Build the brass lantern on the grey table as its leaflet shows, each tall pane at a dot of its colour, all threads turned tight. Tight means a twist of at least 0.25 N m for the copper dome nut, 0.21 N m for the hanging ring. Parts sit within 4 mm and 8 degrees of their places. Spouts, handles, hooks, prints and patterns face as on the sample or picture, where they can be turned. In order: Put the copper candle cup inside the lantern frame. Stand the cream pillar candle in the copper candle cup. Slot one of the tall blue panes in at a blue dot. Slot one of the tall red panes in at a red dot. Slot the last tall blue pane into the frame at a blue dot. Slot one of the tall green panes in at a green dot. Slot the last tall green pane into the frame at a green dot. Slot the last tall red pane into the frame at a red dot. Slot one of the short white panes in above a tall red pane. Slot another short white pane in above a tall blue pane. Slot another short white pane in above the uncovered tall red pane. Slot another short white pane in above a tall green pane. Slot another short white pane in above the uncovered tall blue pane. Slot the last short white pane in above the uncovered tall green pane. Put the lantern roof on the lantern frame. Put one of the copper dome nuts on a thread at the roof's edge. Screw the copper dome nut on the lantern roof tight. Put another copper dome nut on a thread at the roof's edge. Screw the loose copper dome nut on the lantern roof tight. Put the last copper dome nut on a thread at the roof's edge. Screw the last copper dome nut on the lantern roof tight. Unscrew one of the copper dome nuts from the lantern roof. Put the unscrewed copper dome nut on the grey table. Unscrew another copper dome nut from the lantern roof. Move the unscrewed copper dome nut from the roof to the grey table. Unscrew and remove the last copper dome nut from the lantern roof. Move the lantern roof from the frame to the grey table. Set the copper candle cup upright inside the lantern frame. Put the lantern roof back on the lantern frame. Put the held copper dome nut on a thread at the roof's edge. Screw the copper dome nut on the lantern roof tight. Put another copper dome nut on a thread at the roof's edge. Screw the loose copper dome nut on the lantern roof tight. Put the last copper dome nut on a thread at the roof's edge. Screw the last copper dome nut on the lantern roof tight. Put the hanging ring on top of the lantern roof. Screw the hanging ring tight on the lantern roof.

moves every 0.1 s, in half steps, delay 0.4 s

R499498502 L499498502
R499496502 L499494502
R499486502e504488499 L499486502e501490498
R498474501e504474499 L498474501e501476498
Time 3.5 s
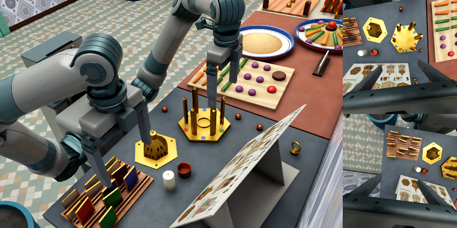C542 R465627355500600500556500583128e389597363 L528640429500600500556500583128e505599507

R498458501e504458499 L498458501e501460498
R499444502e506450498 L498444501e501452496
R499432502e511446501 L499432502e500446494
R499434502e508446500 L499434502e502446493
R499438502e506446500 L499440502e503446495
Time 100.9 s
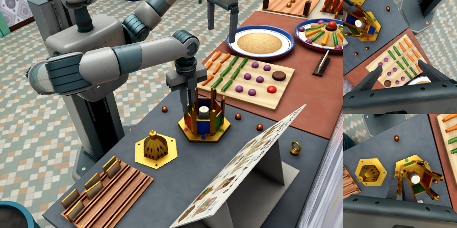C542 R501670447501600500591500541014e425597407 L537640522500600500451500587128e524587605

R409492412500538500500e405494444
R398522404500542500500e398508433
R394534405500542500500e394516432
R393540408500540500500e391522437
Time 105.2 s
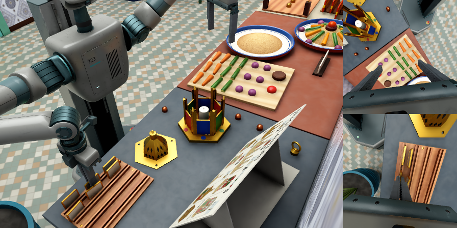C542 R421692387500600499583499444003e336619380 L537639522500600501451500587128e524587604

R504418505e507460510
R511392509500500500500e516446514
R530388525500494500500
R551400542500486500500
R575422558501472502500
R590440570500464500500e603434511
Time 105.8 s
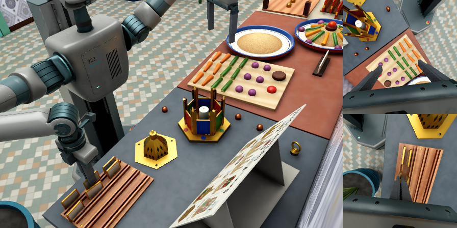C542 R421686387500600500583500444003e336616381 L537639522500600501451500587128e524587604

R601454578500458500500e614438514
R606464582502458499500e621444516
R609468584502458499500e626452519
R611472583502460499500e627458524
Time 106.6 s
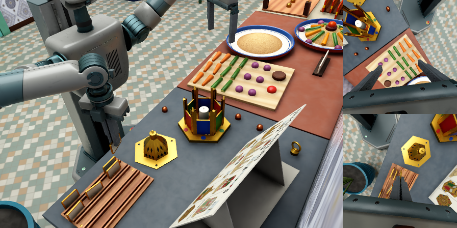C542 R445663405499600500596501472003e363596385 L537639522500600501451500587128e524587604

R611470583502460499500e626486548
R610472581502460499500e623490555
R609474584499458498500e621496559
R606474582499458498500e618500564
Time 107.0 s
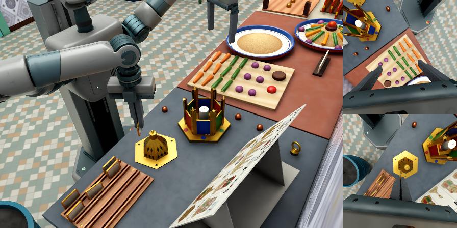C542 R464658419499600500600501495003e384590391 L537639522500600501451500587128e524587604

R599480578499458498500e609506563
R588490569499462498500e597510556
R567506552501474498500e577514543
R548516536501486498500
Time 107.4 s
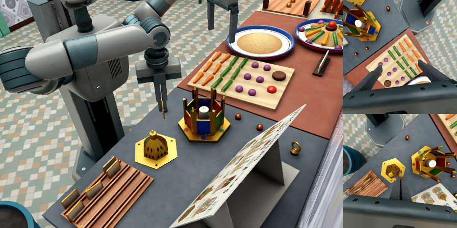C542 R485653434499600500598501521003e409588403 L537640522500600501451500587128e524587604

R524516518
hold
R501502502
hold
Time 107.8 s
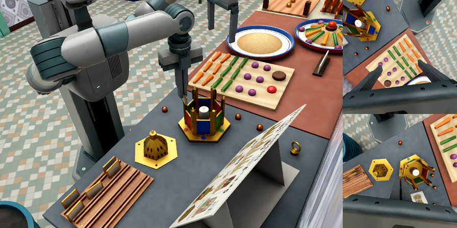C542 R498652444499600500592501539003e421589410 L537639522500600500451500587128e524587604

hold
hold
R496512499
R493524498498498501500
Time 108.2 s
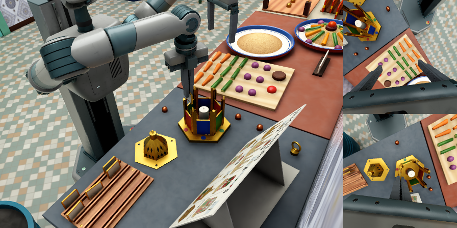C542 R501654447500600500591500541003e424590411 L537639522500600500451500587128e524587604

R493534498
R496536499
R498536501
R498540501
R498544499
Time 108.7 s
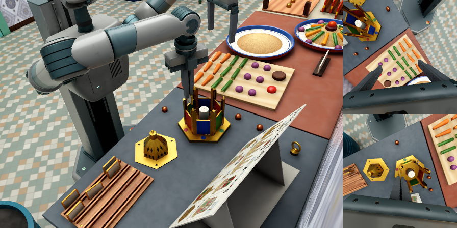C542 R501656447500600500591500541003e424591411 L537639522500600500451500587128e524587605

R498546499
R496540499
R496530501
R496518501
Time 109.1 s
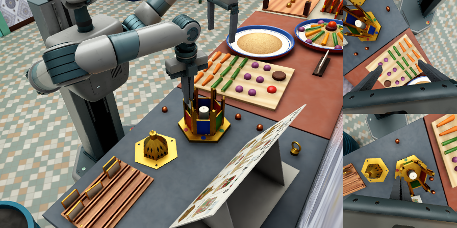C542 R501663447499600499591501541003e425594409 L537639522500600500451500587128e524587604

hold
hold
hold
R498498499502500499511
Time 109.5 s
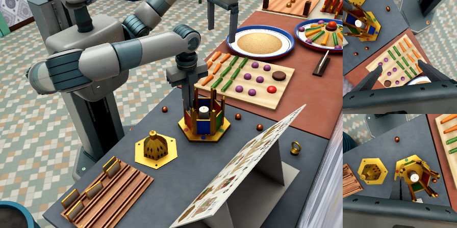C542 R501669447499600500591501542003e426597408 L537640522500600500451500587128e524587604

hold
hold
hold
R498496501
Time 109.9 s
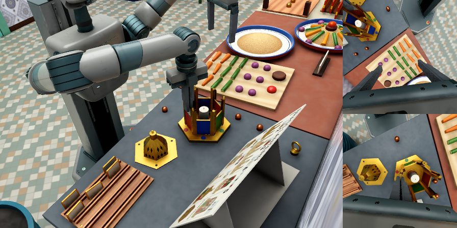C542 R501670447499600500591501542014e426597407 L537639522500600500451500587128e524587605

R498478501e501486510
R498454501
R493418498
R488392493
R473388478500506500500
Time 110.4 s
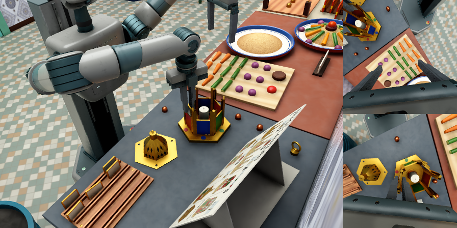C542 R501670447500600500591500542014e426598407 L537639522500600500451500587128e524587605

R455404465500512500500
R438438449500526500500e434468479
R424468438500536500500
R413498427500544500500
